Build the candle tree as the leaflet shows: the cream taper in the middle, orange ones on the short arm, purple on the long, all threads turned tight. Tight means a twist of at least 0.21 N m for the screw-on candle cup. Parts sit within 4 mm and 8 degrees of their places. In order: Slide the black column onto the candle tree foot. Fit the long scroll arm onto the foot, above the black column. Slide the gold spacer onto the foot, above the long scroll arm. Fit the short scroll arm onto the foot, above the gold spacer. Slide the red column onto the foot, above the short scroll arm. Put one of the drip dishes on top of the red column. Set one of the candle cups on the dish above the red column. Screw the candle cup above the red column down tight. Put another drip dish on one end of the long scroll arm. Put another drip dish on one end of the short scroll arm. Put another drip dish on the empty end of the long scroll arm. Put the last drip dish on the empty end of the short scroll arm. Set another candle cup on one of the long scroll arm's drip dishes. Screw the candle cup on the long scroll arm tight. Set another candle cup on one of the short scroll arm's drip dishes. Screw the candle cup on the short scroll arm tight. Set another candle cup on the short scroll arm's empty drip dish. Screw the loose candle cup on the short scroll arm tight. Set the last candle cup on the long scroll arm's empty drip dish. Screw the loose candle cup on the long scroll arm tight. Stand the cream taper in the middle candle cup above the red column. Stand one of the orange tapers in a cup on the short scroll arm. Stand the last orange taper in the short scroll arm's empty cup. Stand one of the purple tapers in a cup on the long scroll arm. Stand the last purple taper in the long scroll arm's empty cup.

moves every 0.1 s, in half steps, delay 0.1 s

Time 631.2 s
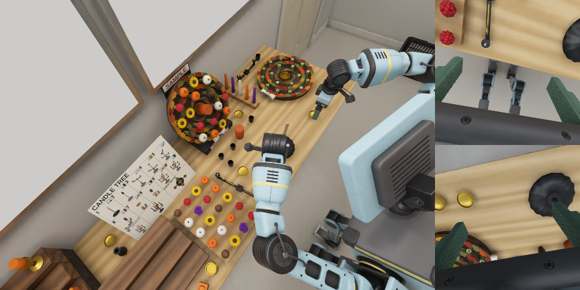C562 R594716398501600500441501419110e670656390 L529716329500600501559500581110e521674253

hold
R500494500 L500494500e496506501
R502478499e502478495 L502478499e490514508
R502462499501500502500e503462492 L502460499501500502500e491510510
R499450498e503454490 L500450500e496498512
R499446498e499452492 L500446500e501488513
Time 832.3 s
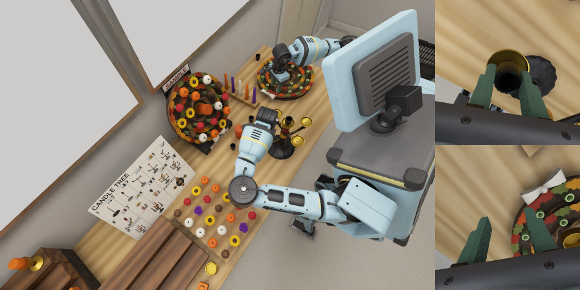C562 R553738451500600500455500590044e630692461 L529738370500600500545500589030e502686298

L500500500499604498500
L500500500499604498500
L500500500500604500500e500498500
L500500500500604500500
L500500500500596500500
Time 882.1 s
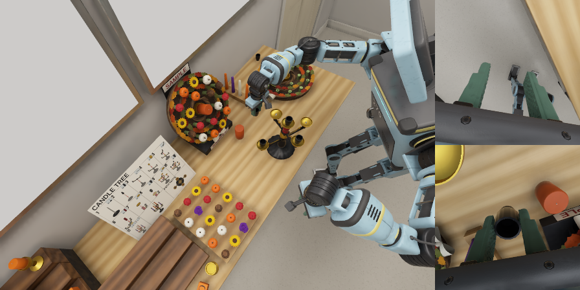C562 R525735412499600500432500426030e585688461 L557714292500600500487500599044e622681255

R525440477500418500500
R535448484499418498500
R541456490499420498500
R542470499500430500500
R543484505500442500500
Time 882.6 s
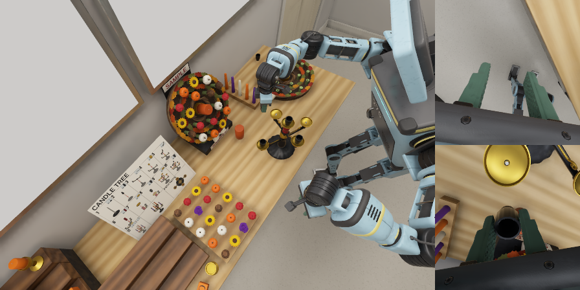C562 R533719407500600500504500400030e585681462 L557714291499600500487500599044e622681255

R533494507500460500500
R521498505500476500500e505492518
R511500502e504488511
R504498500499498498500e501494502
R500500500e499500498
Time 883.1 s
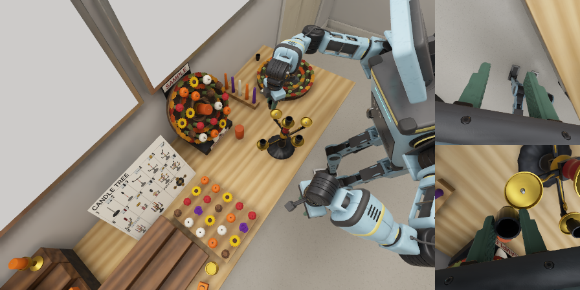C562 R541717408499600500537500407030e587679468 L557714292499600500487500599044e622681255

R500500500500500500500e499498498
R500500500
R500502500
R507506495
R515508488
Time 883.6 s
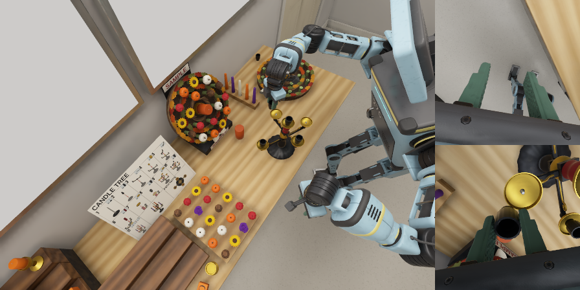C562 R541717408500600500537500407030e587679468 L557714292499600500487500599044e622681255

R521516483
R526520479
R521516483
R513510489
hold
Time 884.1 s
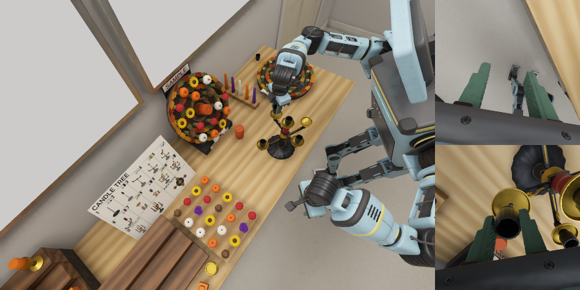C562 R547721404500600500537500407030e587681468 L557714292499600500487500599044e622681255

hold
R500500500
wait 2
R500502500
R499504498
R499506498
R500506500
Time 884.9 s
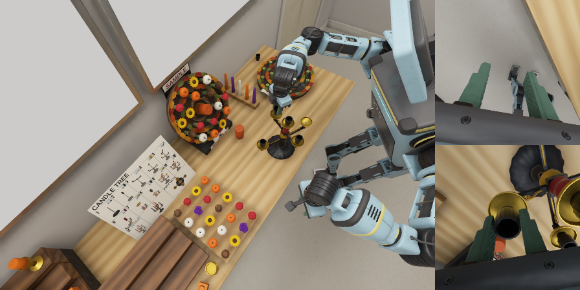C562 R547723403500600500537500407030e586682468 L557714292499600500487500599044e622681255

R500506500
R500508500
R500508500
R500506500
R500502500
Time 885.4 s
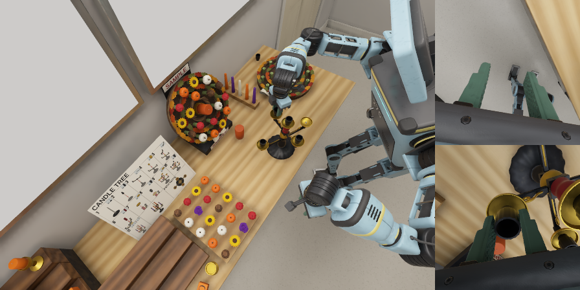C562 R547725403500600500537500407030e586683468 L557714292499600500487500599044e622681255

hold
hold
R500502500500544500500
R500502500500588500500
R500502500500604500500
R500502500500606500500
